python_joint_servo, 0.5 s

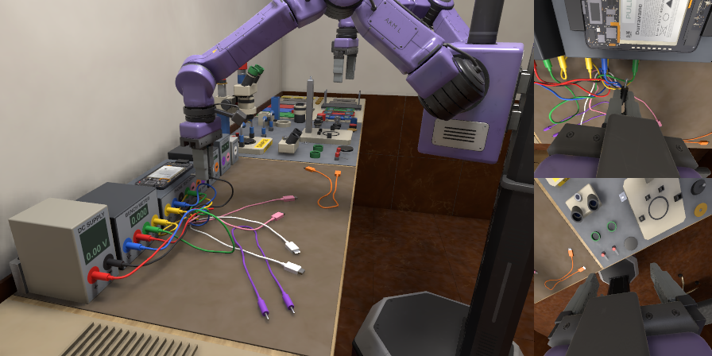R joints 139 39 61 106 94 104 -157, 447 -142 260, 0 0 -100, 0 -100 0, 94. L joints 136 11 -31 82 35 -65 -13, 515 493 108, 0 0 -100, 16 -99 0, 10. Torso joints 637. Base. Camera -35 1086 412, 50 -78 -37, -84 -54 0
right.servo_j([2.430, 0.673, 1.064, 1.842, 1.644, 1.817, -2.736])
right.gripper.move(0.094)
left.servo_j([2.367, 0.183, -0.541, 1.436, 0.616, -1.141, -0.220])
left.gripper.move(0.010)
torso.move(0.637)
base.move(0.000, 0.000, 0.000)

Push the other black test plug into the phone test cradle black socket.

right.servo_j([2.431, 0.674, 1.064, 1.843, 1.644, 1.816, -2.735])
left.servo_j([2.207, 0.231, -0.518, 1.334, 0.645, -1.068, -0.123])
left.gripper.move(0.000)
